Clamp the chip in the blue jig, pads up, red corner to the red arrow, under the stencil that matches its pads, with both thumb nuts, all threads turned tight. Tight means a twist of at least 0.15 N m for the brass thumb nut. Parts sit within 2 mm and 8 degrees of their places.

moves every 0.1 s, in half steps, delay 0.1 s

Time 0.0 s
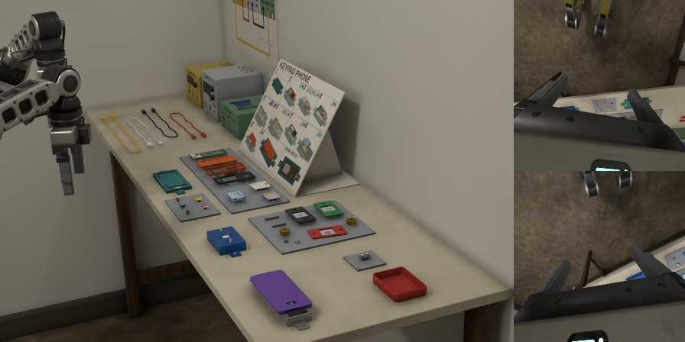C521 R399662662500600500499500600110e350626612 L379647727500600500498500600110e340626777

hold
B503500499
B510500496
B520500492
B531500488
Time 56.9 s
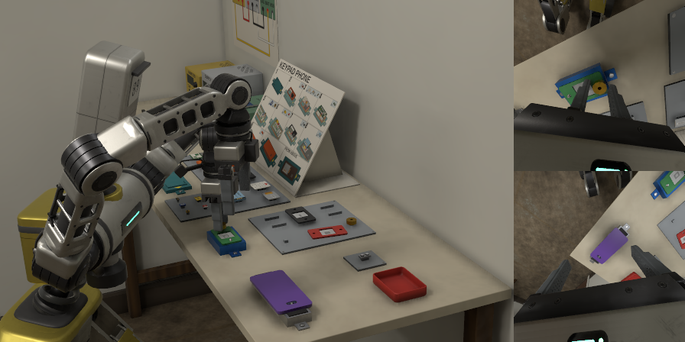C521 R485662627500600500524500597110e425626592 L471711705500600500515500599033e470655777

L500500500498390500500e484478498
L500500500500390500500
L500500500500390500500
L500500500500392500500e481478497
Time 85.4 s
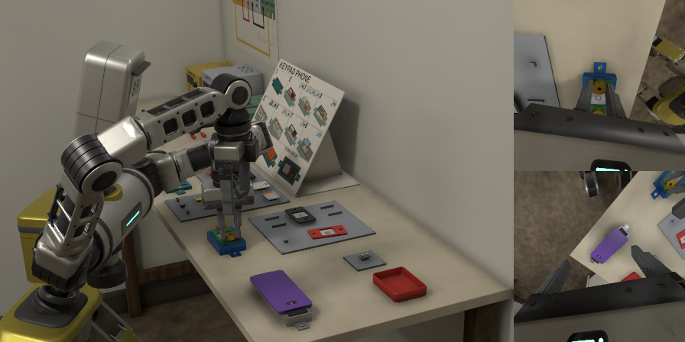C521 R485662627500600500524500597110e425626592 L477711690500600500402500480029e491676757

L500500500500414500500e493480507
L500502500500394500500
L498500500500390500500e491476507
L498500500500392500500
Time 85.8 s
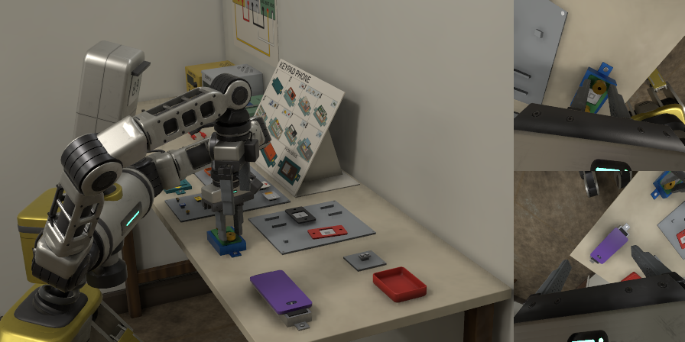C521 R484662627500600500524500597110e425626592 L477710690500600500426500432033e490673759

L500500500500392500500e491476505
L500500500500390500500
L500500500500390500500
L500500502500390502500e489478506
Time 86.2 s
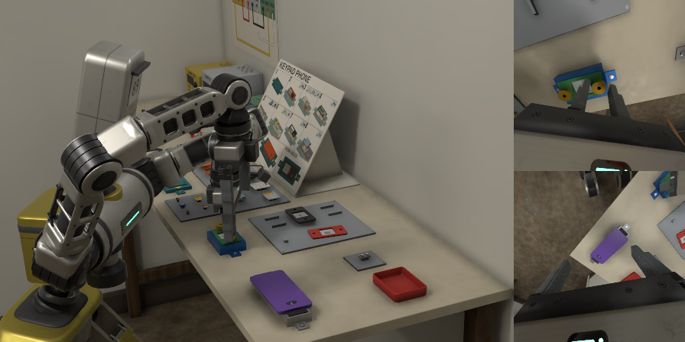C521 R484662627500600500524500597110e425626592 L476710690500600500497500400033e488668760

L500500500500390502500
L500500500500390500500
L500500500500392500500e486474504
L500500500500392500500
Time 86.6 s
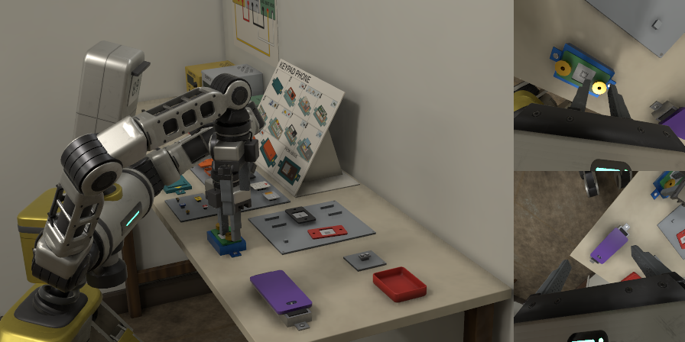C521 R484662627500600500524500597110e425626592 L476711690500600500571500429033e486663761

L500498500500390500500
L500500500500390500500e488476502
L500500500500390500500
L500500500500392500500
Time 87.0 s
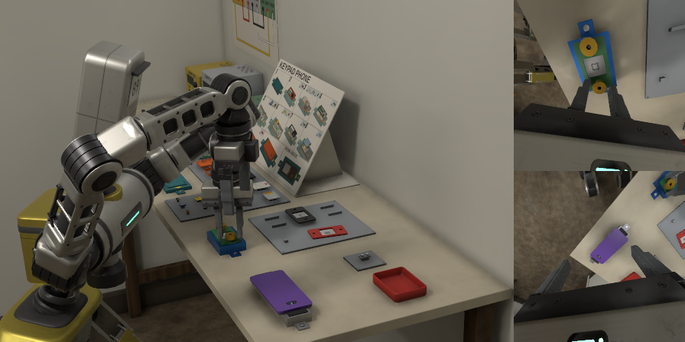C521 R485662627500600500524500597110e425626592 L477711690500600500600500502033e483658762

L500500500500392500500e484474500
L500500500500390500500
L500498500500390500500
L500500500500390500500e484474498
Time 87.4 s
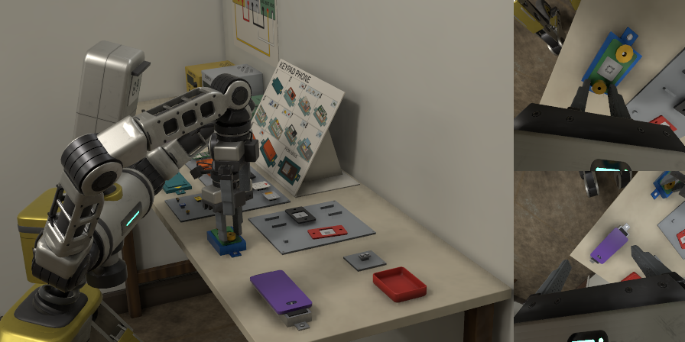C521 R484662627500600500524500597110e425626592 L476711690500600500568500573033e480653762

L500500500500390500500
L500500500500390500500e480472499
L500500500498392500500
L500500500500392500500
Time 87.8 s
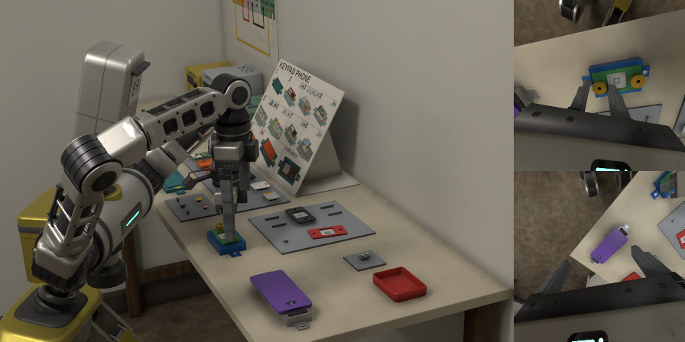C521 R484662627500600500524500597110e425626592 L477711690500600500494500600033e477647761

L500500500500390500500e479468493
L500500500500390500500
L500500500500396500500
L500500500500426500500e481478493
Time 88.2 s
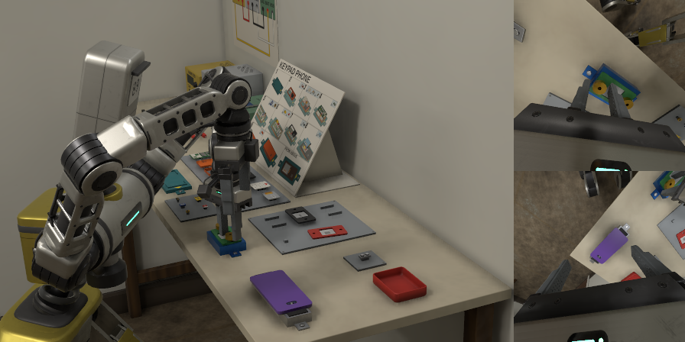C521 R484662627500600500524500597110e425626592 L477710690500600500424500565033e472641760

L500498500500460500467
L500500500500488500500
L500500500500510500500
L500500500500550500500
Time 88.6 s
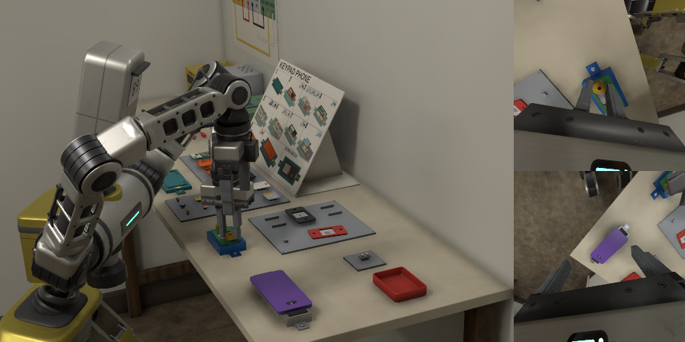C521 R484662627500600500524500597110e425626592 L476710690500600500406500534023e469638759

L500500500500590500500
L500500500500608500500e524530509
L500500500500610500500
L500500500500612500500e521528507
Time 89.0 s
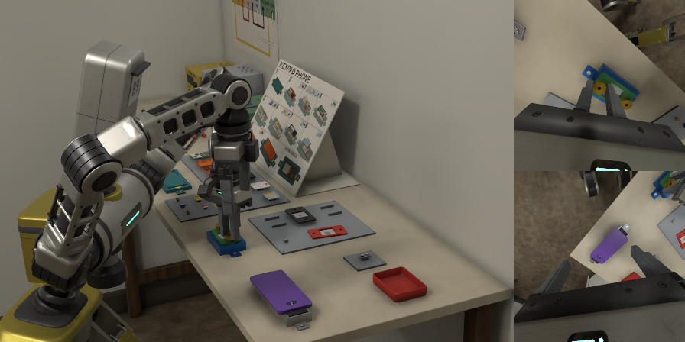C521 R485662627500600500524500597110e425626592 L476710690500600500437500578023e473643761

L500500500500612500500
L500500500500610500500
L500500500500610500500e516526502
L500500500500612500500
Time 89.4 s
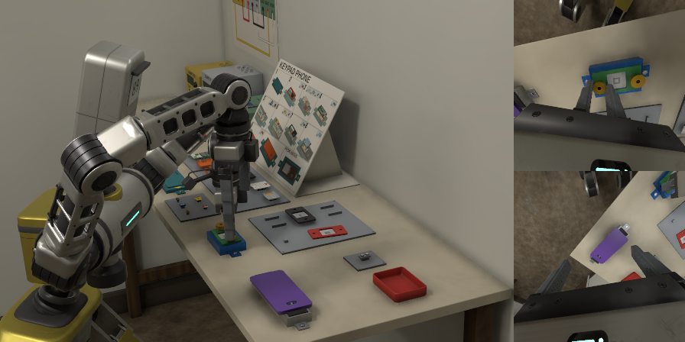C521 R485662627500600500524500597110e425626592 L476710690500600500514500599023e478649762

L500500500500612502500e514524500
L500500500500612500500
L500500500500610500500
L500500500500610500500e514522498
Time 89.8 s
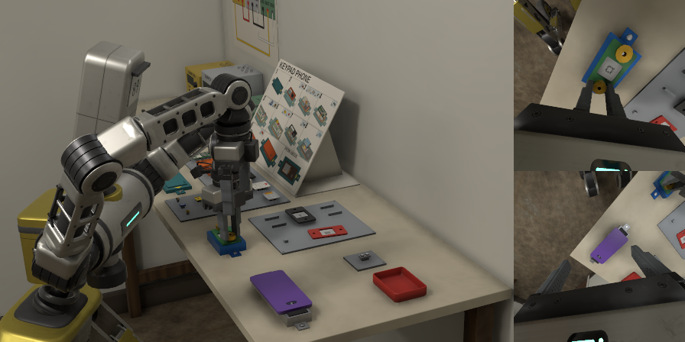C521 R484662627500600500524500597110e425626592 L476710690500600500582500557023e481655762

L500500498500612500500
L500500500500612500500
L500500500500612500500e512522496
L500500500500612500500
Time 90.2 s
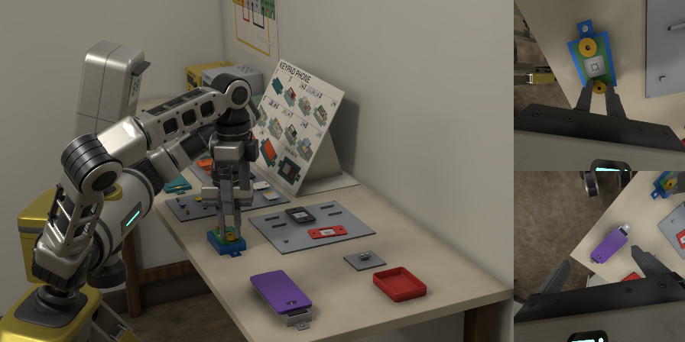C521 R485662627500600500524500597110e425626592 L477711690500600500598500480023e484660761

L500500500500610500500
L500500500500610500500e511522494
L500500500500612500500
L500500500500612500500e509520495
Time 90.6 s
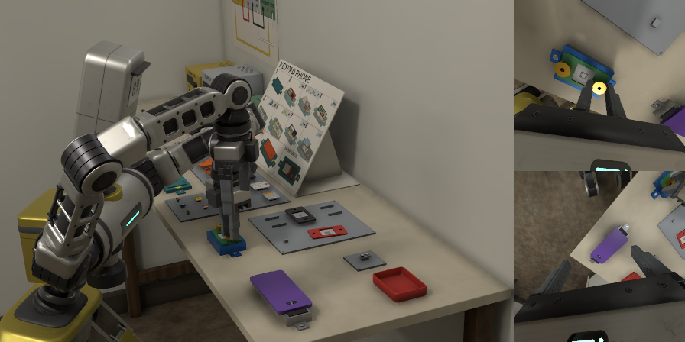C521 R485662627500600500524500597110e425626592 L477711690500600500552500415023e487665761

L500500500500612500500
L500500500500612500500e508518497
L500500500500610500500
L500500500500610500500
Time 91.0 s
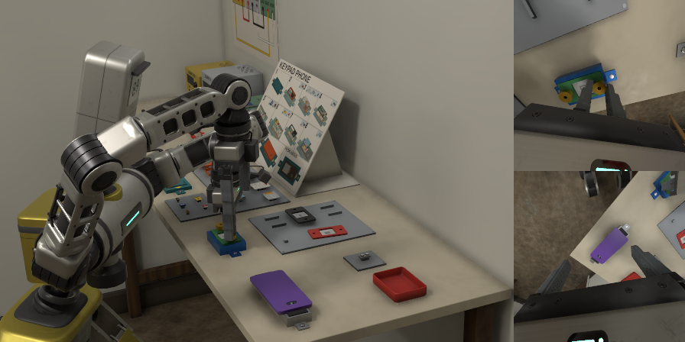C521 R485662627500600500524500597110e425626592 L477711690500600500473500404023e489669759

L500500500500612500500
L500500500500612500500e507518493
L500500500500604500500
L500498500500566500500
